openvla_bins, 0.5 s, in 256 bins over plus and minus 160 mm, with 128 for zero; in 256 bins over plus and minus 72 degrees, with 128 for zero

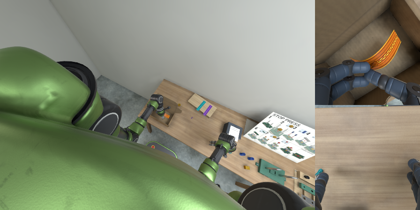R 515 351 868, 2 44 90, -90 -39 21, 126, tips 0 -75 145, 12 74 147, -12 74 147. L 40 80 973, 11 26 96, 28 92 -28, 0, tips 0 4 130, 12 -5 131, -12 -4 131. Base. Camera 981, 0 -44 -90

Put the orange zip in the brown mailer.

128 128 128 128 128 128 255 128 128 128 128 128 128 128 128 128 127 143 157 128 128 128 1 128 128 128 128 128 128 128 128 128 128 128 128
